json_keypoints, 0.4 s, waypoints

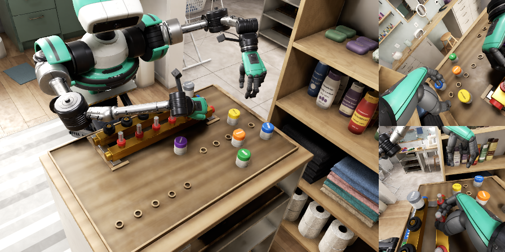R 486 122 957, -65 14 -74, 29 95 -8, 17, tips 16 30 125, 23 61 125, 6 63 126, -10 41 60, -21 40 54. L 575 307 1023, 0 -1 -100, -94 33 0, 47, tips 15 -16 124, 24 -78 125, 6 -78 125, -10 -40 66, -21 -39 59. Base. Camera 1216 -487 1707, -57 49 -66, 60 80 6
{"right": {"points": [564.8, 104.9, 1046.6, 480.7, 103.7, 959.0, 491.7, 139.3, 955.9], "thumb": [15.6, 29.6, 124.8], "index": [23.1, 61.1, 124.7], "middle": [6.0, 62.9, 125.7], "ring": [-9.6, 41.1, 60.2], "little": [-21.3, 40.0, 54.3]}, "left": {"points": [574.9, 307.7, 1142.8, 543.0, 317.9, 1022.8, 606.6, 295.5, 1022.9], "thumb": [15.4, -15.6, 124.2], "index": [23.9, -78.2, 125.4], "middle": [6.3, -77.7, 125.3], "ring": [-9.6, -40.3, 65.9], "little": [-21.0, -39.2, 59.5]}, "base": [0.0, 0.0, 0.000]}

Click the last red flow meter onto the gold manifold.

{"right": {"points": [564.6, 105.5, 1041.9, 482.7, 111.5, 953.6, 489.3, 132.8, 951.8], "thumb": [15.1, 32.3, 124.3], "index": [23.1, 61.2, 124.7], "middle": [6.0, 60.9, 125.2], "ring": [-9.7, 41.1, 60.4], "little": [-21.0, 40.0, 54.3]}, "left": {"points": [574.9, 307.6, 1142.9, 542.9, 317.8, 1022.8, 606.6, 295.3, 1022.9], "thumb": [15.7, -15.5, 124.1], "index": [23.9, -78.6, 125.0], "middle": [6.2, -78.4, 125.5], "ring": [-9.6, -40.3, 65.7], "little": [-20.8, -39.3, 59.5]}, "base": [0.0, -0.1, 0.000]}
